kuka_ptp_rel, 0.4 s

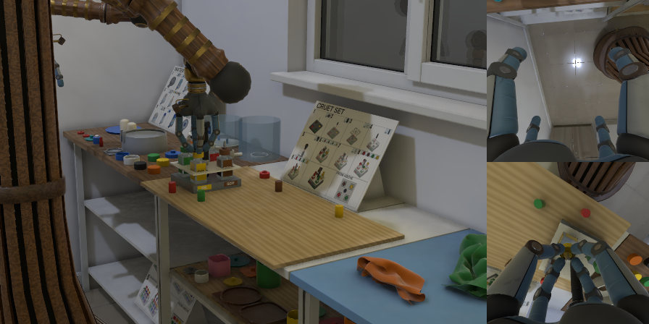R joints 40 47 -107 116 44 -96 7, 453 -7 154, 0 0 -100, 29 96 0, 24, tips 0 -22 179, 22 0 179, 0 22 179, -22 1 179. L joints 20 68 101 130 -66 -96 -20, 110 655 309, 0 0 -100, 66 -75 0, 195, tips 0 110 179, 110 0 179, 0 -110 179, -110 0 179. Torso joints 561. Base. Camera -548 -2062 698, 48 84 -25, 87 -49 0

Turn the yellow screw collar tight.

R: PTP_REL {A1 -3.29, A2 6.90, A3 -2.69, A4 0.25, A5 4.76, A6 4.64, A7 -21.42}
R: GRIP(24.3)
L: PTP_REL {A1 0.06, A2 -0.01, A3 0.01, A4 0.00, A5 0.03, A6 -0.02, A7 -0.06}
